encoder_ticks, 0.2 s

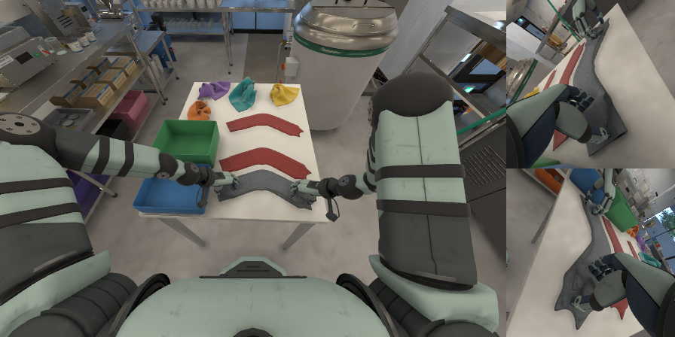R joints 122 -1 -27 128 -59 13 -76, 389 -183 818, 0 0 -100, 57 82 0, 52, tips 12 7 105, 18 72 105, 3 72 105, -11 72 102. L joints 117 35 31 121 7 8 -80, 422 101 817, 0 0 -100, -48 87 0, 52, tips 13 -7 104, 18 -72 105, 3 -72 105, -11 -72 102. Torso joints 690. Base. Head 0 56. Camera 126 0 1411, 56 0 -83, 0 -100 0
3437,2039,1738,3500,1373,2199,1182,52,12,7,105,18,72,105,3,72,105,-11,72,102,3383,2448,2399,3429,2124,2142,1140,52,13,-7,104,18,-72,105,3,-72,105,-11,-72,102,690,0,0,2048,2048,2685

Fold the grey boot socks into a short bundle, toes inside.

3455,2034,1733,3509,1373,2189,1186,52,12,7,105,17,72,105,3,72,106,-11,72,102,3399,2451,2400,3436,2132,2136,1149,52,13,-7,104,18,-72,105,3,-72,105,-11,-72,102,690,0,0,2048,2048,2686
